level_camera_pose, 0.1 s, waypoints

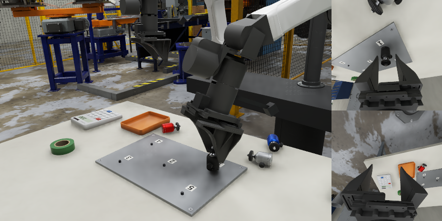R -26 173 1028, -6 100 -3, 46 0 -89, 75. L 95 305 555, -38 92 -14, 35 0 -94, 47. Camera 354, -2 34 94, 100 5 0
R494543507494600497546500411075 L524576389462592486535500406047

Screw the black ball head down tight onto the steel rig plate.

R494543507494600497547500411075 L522574390476590465584501445042
